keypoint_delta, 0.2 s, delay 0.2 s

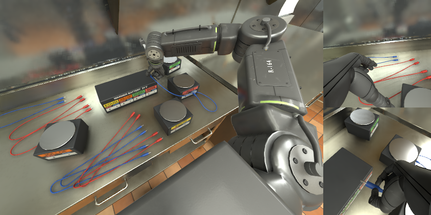R -59 367 495, -56 82 5, 70 44 57, 1, tips 15 29 91, 16 48 92, 5 37 54, -8 36 48, -18 35 44. L -567 342 180, 33 84 43, 77 3 -64, 81, tips 13 10 103, 18 -89 104, 3 -90 105, -11 -90 102, -24 -88 86. Base. Head -30 51. Camera 554, 0 78 62, 100 0 0

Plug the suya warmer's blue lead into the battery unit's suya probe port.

R516613495554531520553520512t501506498i501492496m500500499r500500499l500500500 L500500500 B500500500
